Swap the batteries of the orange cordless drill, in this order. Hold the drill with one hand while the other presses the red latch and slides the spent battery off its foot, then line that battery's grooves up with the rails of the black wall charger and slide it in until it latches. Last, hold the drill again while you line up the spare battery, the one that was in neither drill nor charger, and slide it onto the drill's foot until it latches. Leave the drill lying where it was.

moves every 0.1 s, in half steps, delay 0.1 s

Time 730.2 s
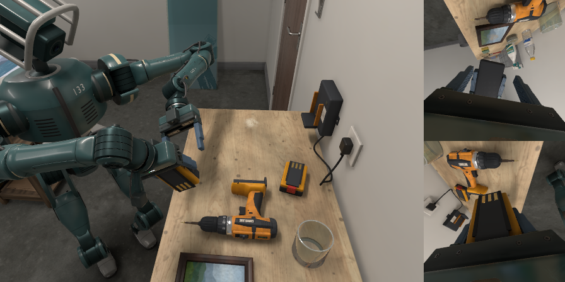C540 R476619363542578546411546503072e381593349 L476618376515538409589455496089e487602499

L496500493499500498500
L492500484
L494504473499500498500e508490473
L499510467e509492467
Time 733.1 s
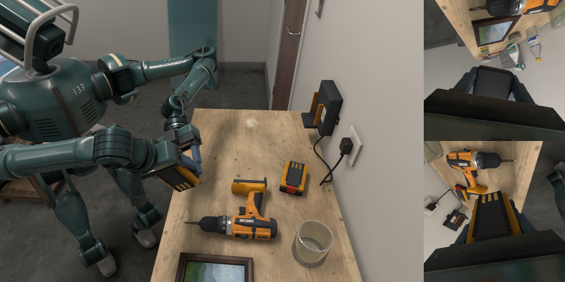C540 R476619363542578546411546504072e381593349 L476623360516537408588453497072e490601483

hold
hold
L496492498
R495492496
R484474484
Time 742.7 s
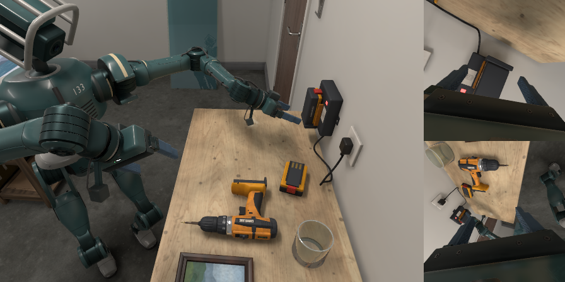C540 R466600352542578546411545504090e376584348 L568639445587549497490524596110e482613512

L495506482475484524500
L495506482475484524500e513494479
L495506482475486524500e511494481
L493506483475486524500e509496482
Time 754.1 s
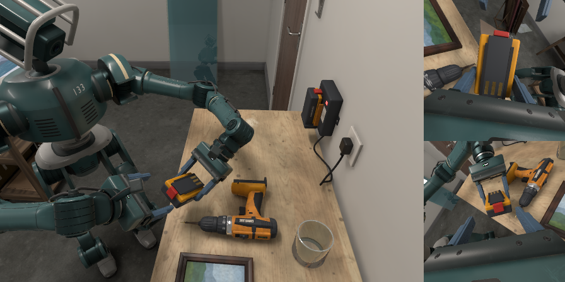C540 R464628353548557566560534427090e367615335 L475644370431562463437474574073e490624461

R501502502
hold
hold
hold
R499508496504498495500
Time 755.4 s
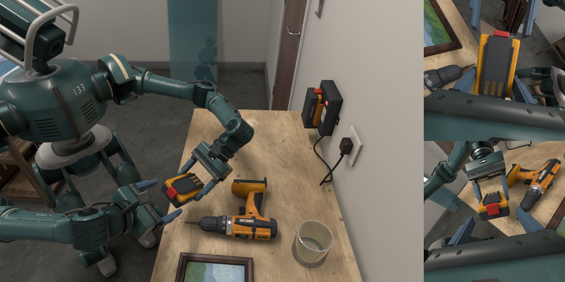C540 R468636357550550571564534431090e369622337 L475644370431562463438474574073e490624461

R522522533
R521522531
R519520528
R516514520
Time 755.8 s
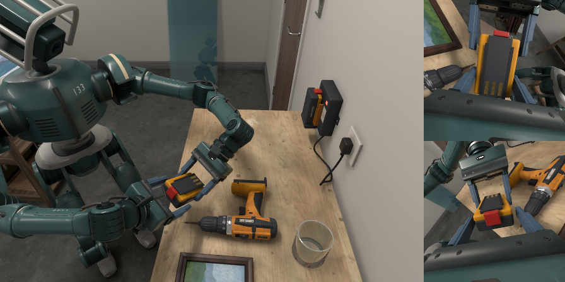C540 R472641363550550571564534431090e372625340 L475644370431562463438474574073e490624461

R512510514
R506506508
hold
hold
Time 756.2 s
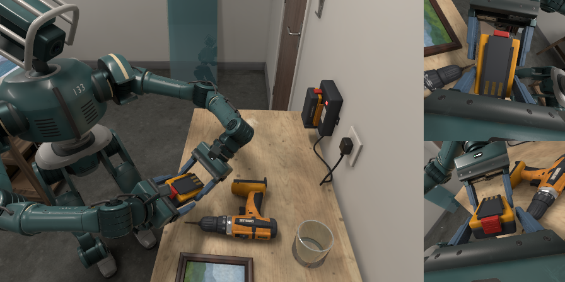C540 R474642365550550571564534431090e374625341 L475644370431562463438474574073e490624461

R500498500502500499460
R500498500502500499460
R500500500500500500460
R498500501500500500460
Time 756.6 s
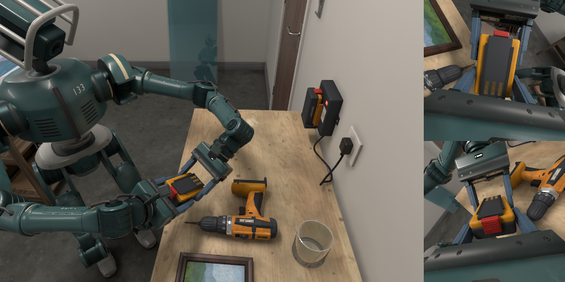C540 R474642365550549571565534431072e374625341 L475644370431562463437474574073e490624461

R499500498500500500490
R499500498500500500490
R500500500500500500490
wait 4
L498498501500500500517
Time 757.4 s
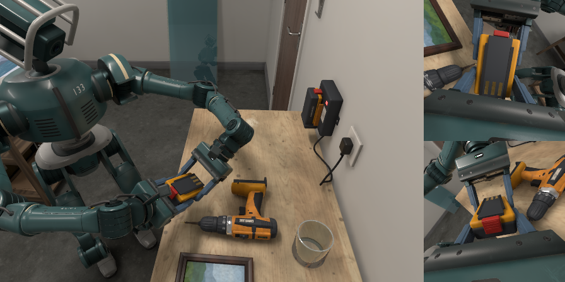C540 R474642365550549571565534432072e374625341 L475644370431562463437474574073e490624461

hold
hold
L501502502
L508496504
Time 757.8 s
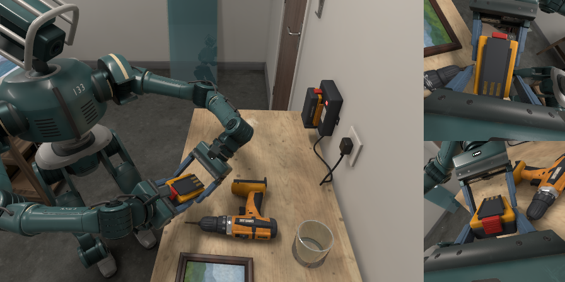C540 R474643365550549571564534431072e374626341 L475644370431562463437474574090e490624461

L519484511
R498496501 L531474518
R496494501503504501500 L540470519
R493492500508508502500 L541472518502498496474
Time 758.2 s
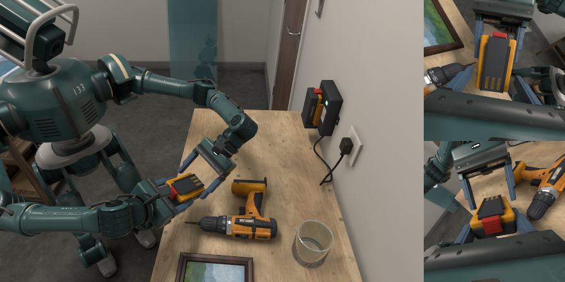C540 R474642365550549571564534431072e373626341 L480640373431562463437474574090e490622462

R490492500514512503500 L541478514504494492500
R487488502519514504500 L537488509505492489500
R484484501522518504500 L532498505505492487500
R479484502525522505500 L530506501506490484500
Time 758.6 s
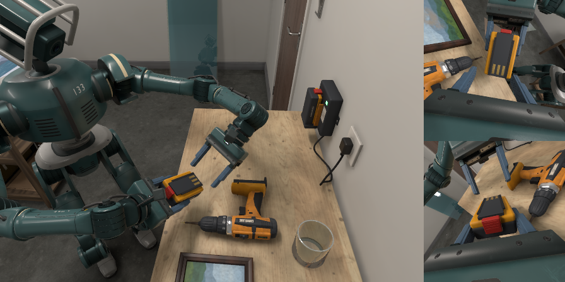C540 R472641365555544571558541430072e369628338 L488636375435566461434476571072e490619462

R478482500528524505500 L528508498506488484500
R478482500528524505500 L526508499508488483500
R479482502528524505500 L526508499508490483500
R479484502528524505500 L528508498508490483500
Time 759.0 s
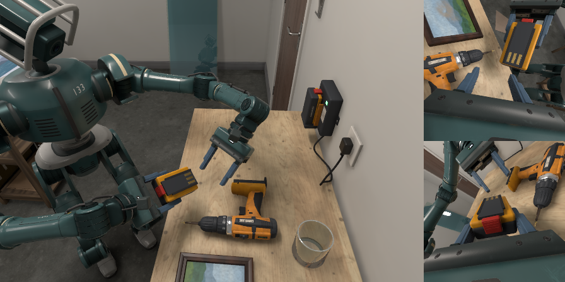C540 R467637366567532567541559430072e356634333 L495638375448576460425482563064e491616462

R478482500528524505500 L528510498506488484500
R478484500529524507500 L528510498506488484500
R478484500528524505500 L528508498508488483500
R478484500528524505500 L528508498508490483500
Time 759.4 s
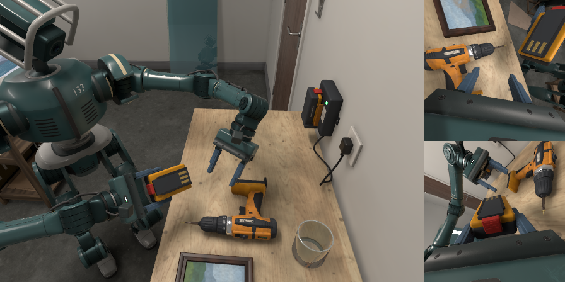C540 R463634366577523559525574438072e345636330 L501640374461583460418488556064e491614462

R477484498528524505500 L526508499506490484500
R478484500528524505500 L528508498505488482500
R478486500528524505500 L529508500507488481500
R480486499526522506500 L526506499506490484500
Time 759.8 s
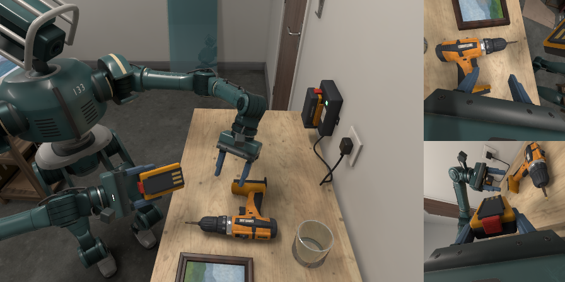C540 R458631366587516548511587451072e336632326 L507642374476589462412497548064e491612462

R482488498523520506500e482470491 L522504500505490487500e499486498
R486488500521518505500e484398484 L520506501505492487500
R485490503519516504500e497344488 L520506501507492488500e501492502
R484488491517518503500e503348501 L519504499505492489500
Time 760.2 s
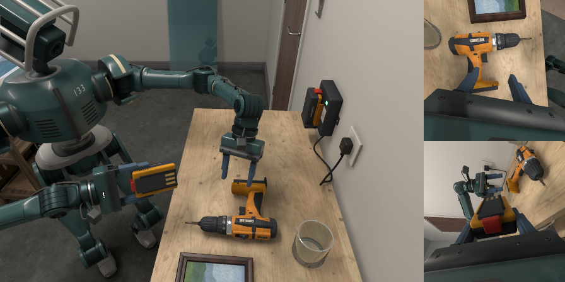C540 R455629366592512537502594465072e333611323 L511643374488593465409504542064e491610462

R483492497518516505500e501398509 L517506500505492489500
R484490494521518505500 L521504498504492488500
R481486496523522506500 L524504500504492485500
R478486496525524505500 L527506501506490484500
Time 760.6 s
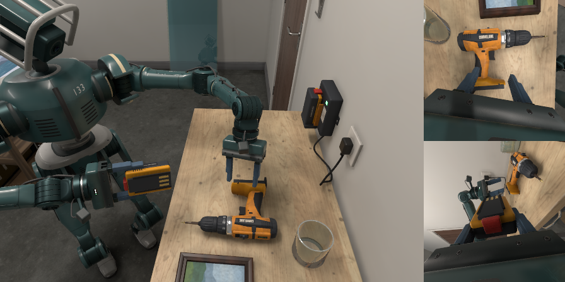C540 R452627365595511528495597477072e333596325 L515644374496594467408509537064e491610461

R479488497525524505500 L526506502507488486500
R482490498522520504500 L522506500505490487500
R487492499517516503500 L517504500504494488500
R492494498511510502500 L512500499504496492500
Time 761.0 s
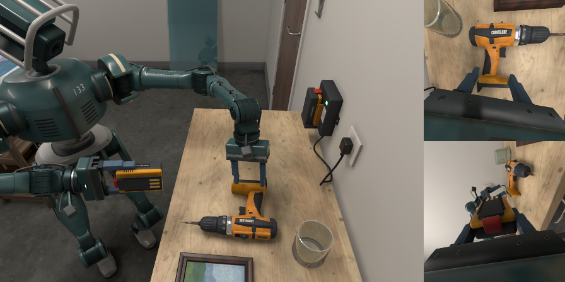C540 R447625364599511512489599498072e332584328 L521646374510595472407519530064e490609459

R496496501506504501500 L504500499502498496500
L502500499
R498498501
hold
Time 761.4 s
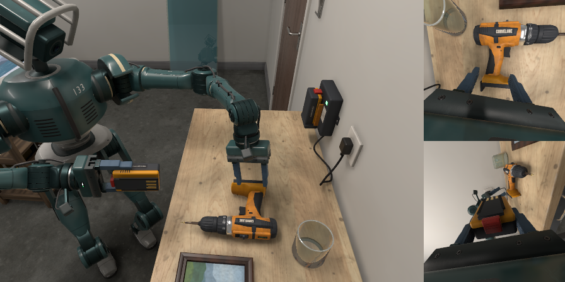C540 R446624364599512509487599503072e332583328 L522646374513595473407521529064e490609458

hold
R500498500 L500502500
R500498500499502498500 L502514499
L504528495
L507540493
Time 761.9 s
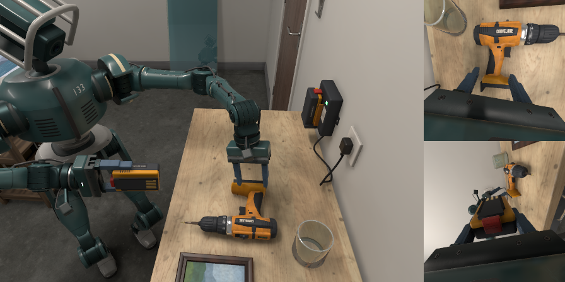C540 R446624364599512508488599502072e332583329 L522648373513595473407521529064e490610458

L509548492e499510496
L509550492e497516495
L506548491e497520492
L507548493e497518492
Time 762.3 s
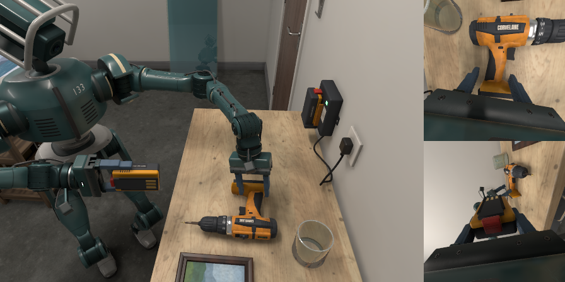C540 R446624364599512508488599502072e332583329 L524658371512595473407520529064e490614456

L507542496e497518495
L506532498e498512497
L504522499e499506498
Le498508501
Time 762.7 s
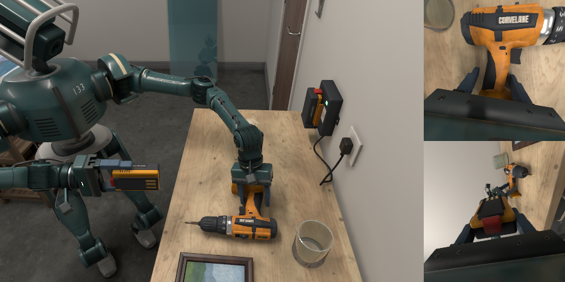C540 R446624364599512508488599502072e332583329 L526666370512595473407520529064e489616455

L500504500
hold
hold
L499500503500500500460
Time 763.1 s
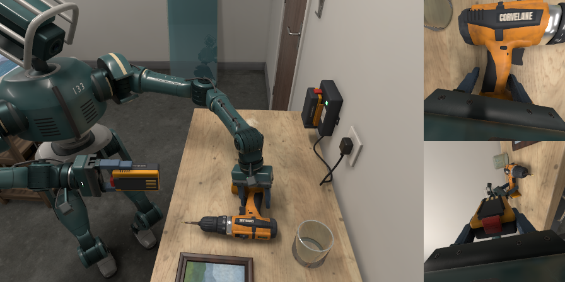C540 R446624364599512508488599502072e332583328 L526667370512595473407520529064e489617455

L499500503500500500460
L501500502500500500460
L500500500500500500460
L500500500500500500460
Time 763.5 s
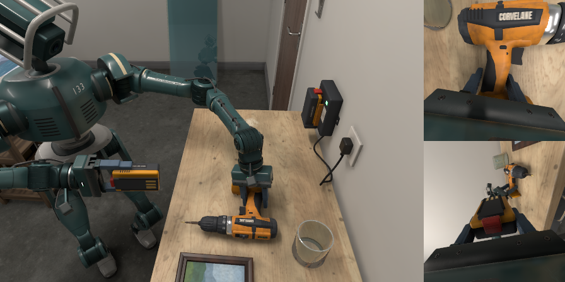C540 R446624364599512508488599502072e332583328 L526667370513595473407520529043e489617455

L500500500500500500490
R500498500 L500500500500500500490
L500500500500500500490
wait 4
L499488498
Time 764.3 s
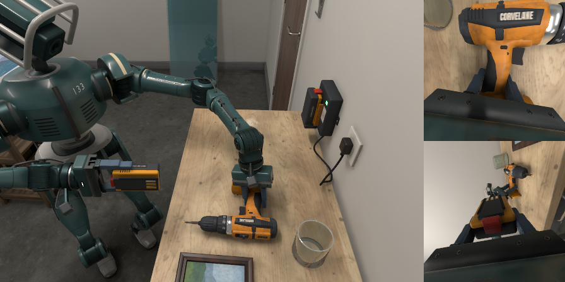C540 R446624364599512508488599502072e332583328 L526667370513595473407521529042e489617455

R503498501 L498474497
R511500505502500499500 L493456490500498500500
R518504509502500496500 L488444482498496501500
R531506513e541508504 L482438473498494504500
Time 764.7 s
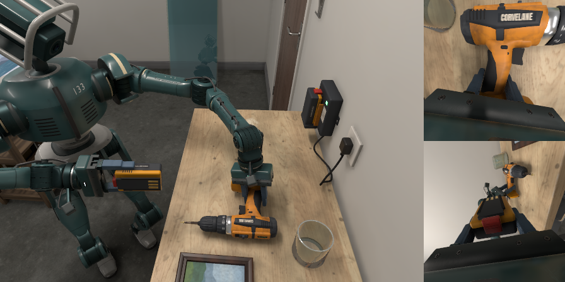C540 R448625365599511509488599503072e335584328 L525661369514596476406521528042e488614452

R539508515501502494500e551508507 L477432470498492504500
R547512519503502493500e561518507 L470432462499488503500e485466460
R552514520504502492500 L466436458501488504500e479464454
R557514520504502492500 L467442455501488504500e474464447
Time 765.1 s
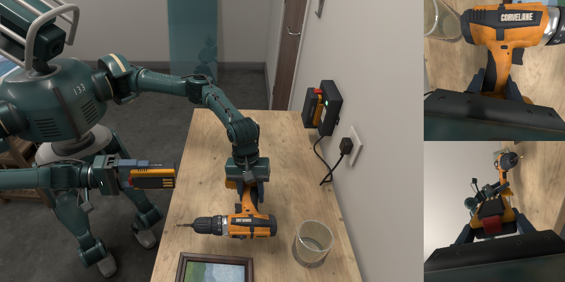C540 R457627368599508508492600505072e344586330 L520650362515597479404519522042e486609446

R552514520503502493500 L470446460501488504500
R541510518502502496500 L476452468499490503500
R531504513502502496500 L480462475499494503500
R517502508 L488476486
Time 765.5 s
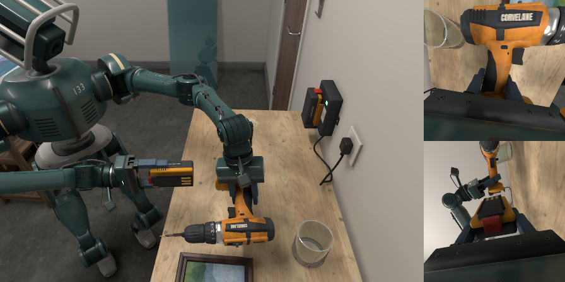C540 R468630371600504506495600508072e357592332 L515641355514598484403517515042e480603434

R507502503501500497500 L493486493
R501498502
L497490499494500502500
hold
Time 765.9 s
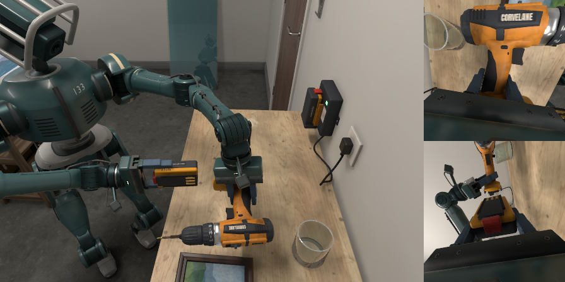C540 R470631372600503506496600508072e359594333 L514640353514598484402517515042e478601431

hold
L499492498495500503500
hold
R497496502 L497492499
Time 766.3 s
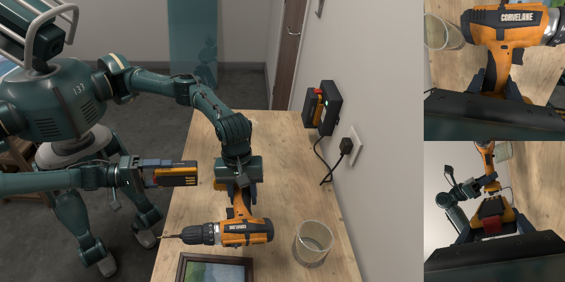C540 R470631372600503506496600508072e359594333 L514640353513598484402516514042e478601431

L497492499494500502500
hold
R498496501 L498492501
hold
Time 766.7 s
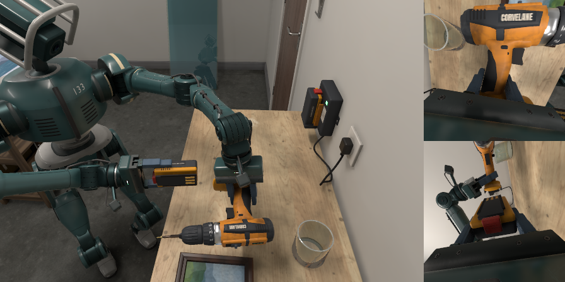C540 R469631372600503506496600508072e359593333 L514640353513598483402516514042e478601431

hold
R506498498502500499500
R515500497503500498500
R524502496505500497500
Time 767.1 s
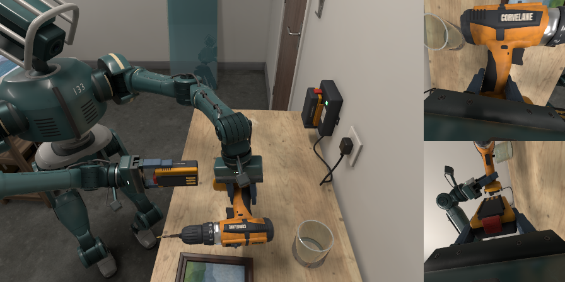C540 R471631372600503506496599509072e360594333 L514640353513598483402516514042e479602431

R527502496508500497500
R523500494508500497500
R517500496e509510503
R509500499e508502504
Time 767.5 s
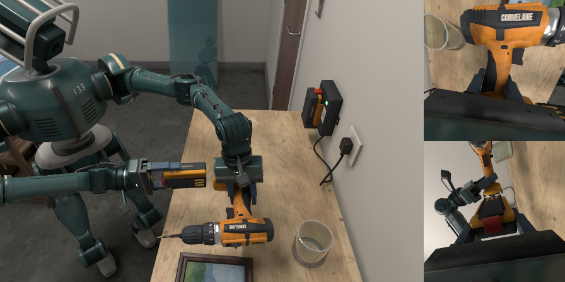C540 R476632370600502506497599514072e363598333 L514640353513598483402516514042e479602431

R504498502501500497500e504500502
Re499504498
hold
R497498499
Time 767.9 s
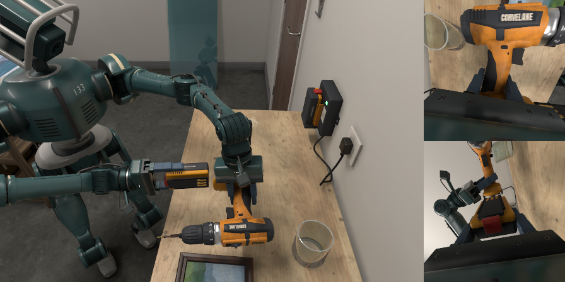C540 R477632371600501507498599515072e363599334 L514640353513598483402516514042e478602431

hold
hold
R499498503
R502498503500500500500
R507498503
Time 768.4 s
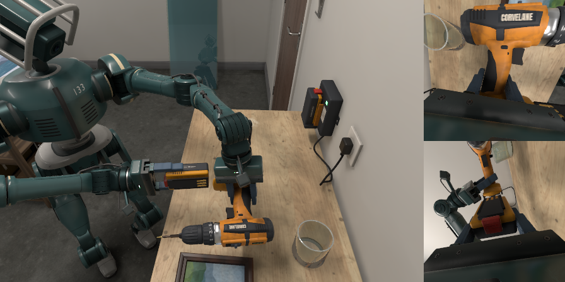C540 R477632371600501507498599515072e363599334 L514640353513598483402516514042e478602431

R511496502
R515498504
R518498505
R522498504
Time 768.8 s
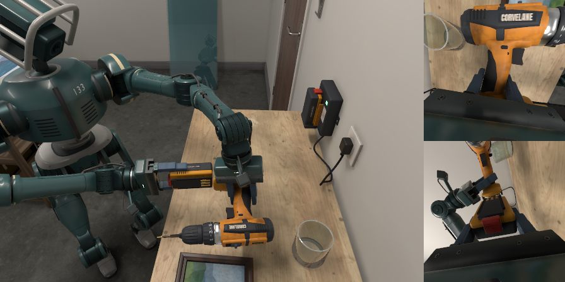C540 R480633371600501506498599515072e366600335 L514640354514598483402516515042e479602432

R530498501
R538496499
R547498497e532498522
R555498496e538496527
